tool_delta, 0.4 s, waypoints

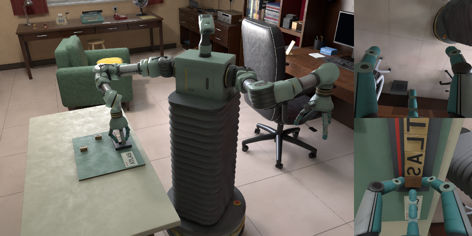R -318 880 1426, 6 100 2, 99 -6 -12, 30, tips 0 -27 146, 23 14 147, -13 7 143. L 579 677 1174, 0 100 0, -88 0 48, 142, tips 0 82 147, 71 -41 147, -71 -41 147. Base. Camera 927, -1 47 88, 100 3 0

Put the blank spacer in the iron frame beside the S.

R500502504506496500485t500506498i494489497m501501500 L500500500 B500500500
